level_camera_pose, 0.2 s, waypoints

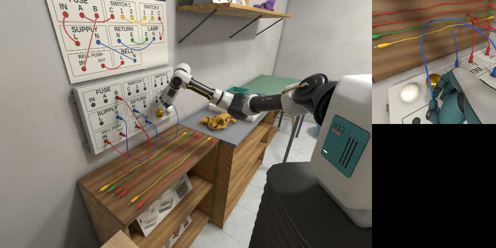R -105 374 989, -31 51 80, -38 70 -60, 0, tips 18 36 106, 19 54 109, 7 43 74, -10 40 66, -21 39 60. Base. Camera 1404, 0 47 88, 100 0 0
R474593497469551580462570440000t500500500i500500500m500500500r500500500l500500500 B500500500

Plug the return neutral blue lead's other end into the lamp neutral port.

R474594497t500501499i500496498m500500499r500500499l500500499
